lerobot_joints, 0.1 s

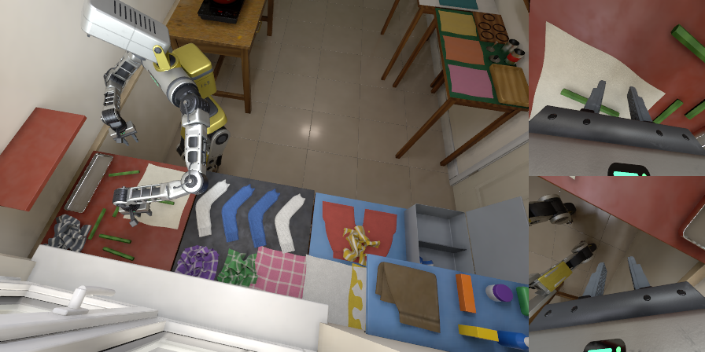R joints 43 28 -66 113 51 -103 -9, 345 -82 834, 0 0 -100, 99 -17 0, 39. L joints 59 55 -71 89 -107 83 -89, 463 324 840, 0 0 -100, 86 -51 0, 40. Torso joints 430. Base. Camera 255 924 1980, -28 -34 -90, -80 60 2
{"right_j1.pos": 42.9, "right_j2.pos": 28.0, "right_j3.pos": -65.8, "right_j4.pos": 113.3, "right_j5.pos": 51.3, "right_j6.pos": -103.1, "right_j7.pos": -8.7, "right_grip.pos": 35, "left_j1.pos": 58.5, "left_j2.pos": 55.4, "left_j3.pos": -70.9, "left_j4.pos": 88.9, "left_j5.pos": -107.4, "left_j6.pos": 82.5, "left_j7.pos": -88.7, "left_grip.pos": 36, "t1.pos": 429.9, "forward.pos": 0.0, "left.pos": 0.0, "turn_left.pos": 0.0}

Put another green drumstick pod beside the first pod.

{"right_j1.pos": 42.9, "right_j2.pos": 28.0, "right_j3.pos": -65.9, "right_j4.pos": 113.3, "right_j5.pos": 51.3, "right_j6.pos": -103.2, "right_j7.pos": -8.6, "right_grip.pos": 35, "left_j1.pos": 58.5, "left_j2.pos": 55.5, "left_j3.pos": -70.9, "left_j4.pos": 89.1, "left_j5.pos": -107.4, "left_j6.pos": 82.4, "left_j7.pos": -88.6, "left_grip.pos": 36, "t1.pos": 429.9, "forward.pos": 0.0, "left.pos": 0.0, "turn_left.pos": -6.1}
